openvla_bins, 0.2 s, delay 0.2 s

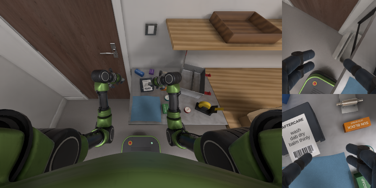R 125 -61 760, 6 18 98, 98 16 -9, 59, tips 0 -39 146, 12 38 147, -12 38 147. L -191 -80 753, -14 20 97, 91 -36 20, 50, tips 0 34 146, 12 -33 147, -12 -33 147. Base. Head 0 60. Camera 767, 0 -50 -87

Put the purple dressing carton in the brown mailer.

126 105 144 128 129 129 126 128 127 128 128 129 128 128 128 128 128 128 128 128 128 128 102 128 128 128 128 128 128 128 128 128 128 128 128 128 128
